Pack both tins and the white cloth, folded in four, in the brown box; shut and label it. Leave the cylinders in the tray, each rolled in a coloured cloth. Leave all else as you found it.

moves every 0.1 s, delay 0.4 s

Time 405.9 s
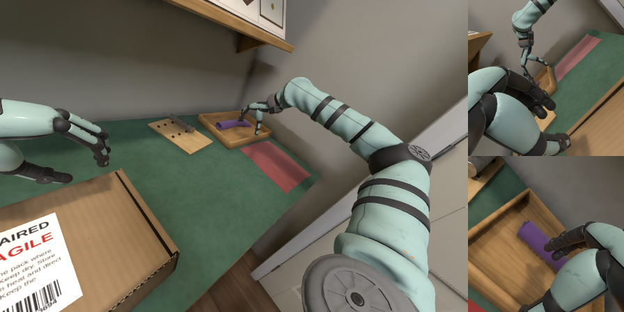C537 R535564384498600503432497573078t513494604i518585605m503584605e599527310 L464550287527592528435539435028t512481604i518440605m503440605e398532200 E454520

R500499499e498498503 Le501500500
Re498494503 Le502497499
Re498492503 Le503496498
R500500498e498491504 L500500498e503496498
Re498490504 L499501499e504495498
R500500499e497488504 Le505494498
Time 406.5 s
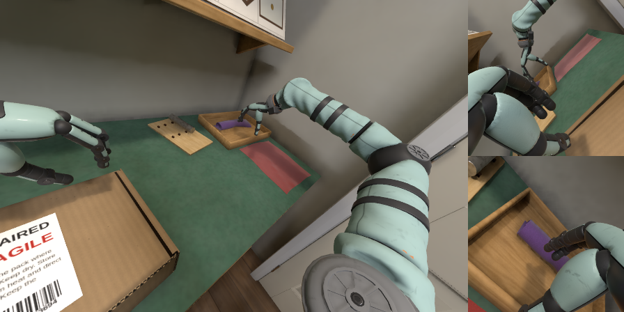C537 R534566385498600503432497573078t513494604i518585605m503584605e599527311 L464552288527592528435539435028t512481604i518440605m503440605e398533200 E454520

Re497487503 Le505494498
Re497487503 Le506493498
Re496488504 Le507493498
R500499499500500500500e496487504 Le508492497
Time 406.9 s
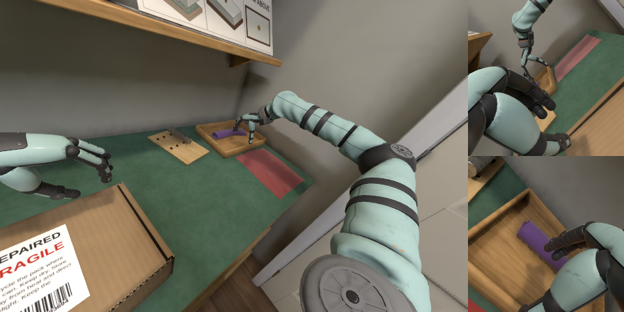C535 R528576390498600503431497572078t513494604i518585605m503584605e594531317 L459561291527592528436539434028t512481604i518440605m503440605e396539201 E454520

Re495487503 Le508492497
Re495488503 Le508494498
R500499498e495489503 Le508495498
Re495489502 L500499499e509494498
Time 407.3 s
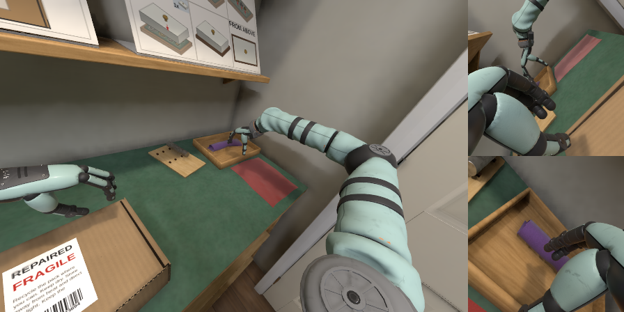C533 R521588395498600502430497571078t513494604i518585605m503584605e588537323 L453574296527592528437539433028t512481604i518440605m503440605e395547204 E454520

Re494489502 Le509493498
Re494490502 Le509493498
R500498498e494492502 Le509494498
Re494492501 L500498498e509494498
